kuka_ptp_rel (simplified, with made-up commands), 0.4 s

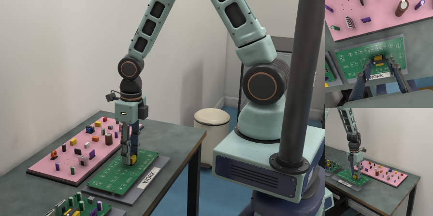R joints -4 27 13 128 -10 24 14, 397 112 42, 3 4 -100, 19 -98 -3, 48. Torso joints 355. Base. Camera -236 931 630, 49 -78 -39, -85 -53 0

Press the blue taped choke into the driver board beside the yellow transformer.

PTP_REL {A1 1.99, A2 -2.35, A3 1.24, A4 -1.74, A5 1.36, A6 4.19, A7 -2.13}
